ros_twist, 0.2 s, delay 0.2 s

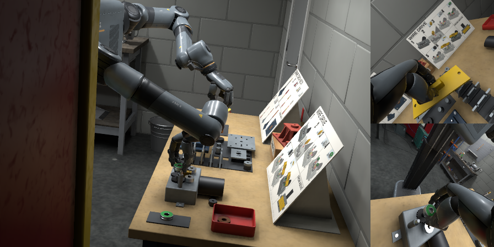R 502 -194 954, -3 2 -100, -82 58 3, 28, tips 16 25 123, 26 71 124, 6 69 124, -13 42 57. L 507 192 1045, 0 0 -100, -100 5 0, 7, tips 17 -34 123, 24 -57 125, 6 -57 124, -14 -43 56. Base. Camera 928 -1528 1534, -29 91 -30, 94 33 10

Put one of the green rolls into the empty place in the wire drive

right_twist: {linear: {x: 0.002, y: -0.008, z: -0.055}, angular: {x: 0.00, y: 0.00, z: 0.00}}
right_gripper: {position: 0.014}
right_thumb: {thumb_x: 0.000, thumb_y: 0.000, thumb_z: 0.000}
right_index: {index_x: 0.000, index_y: 0.000, index_z: 0.000}
right_middle: {middle_x: 0.000, middle_y: 0.000, middle_z: 0.000}
right_ring: {ring_x: 0.000, ring_y: 0.000, ring_z: 0.000}
left_twist: {linear: {x: 0.000, y: 0.000, z: 0.000}, angular: {x: 0.00, y: 0.00, z: 0.00}}
left_gripper: {position: 0.000}
left_thumb: {thumb_x: 0.000, thumb_y: 0.000, thumb_z: 0.000}
left_index: {index_x: 0.000, index_y: 0.000, index_z: 0.000}
left_middle: {middle_x: 0.000, middle_y: 0.000, middle_z: 0.000}
left_ring: {ring_x: 0.000, ring_y: 0.000, ring_z: 0.000}
cmd_vel: {linear: {x: 0.000, y: 0.000}, angular: {z: 0.00}}
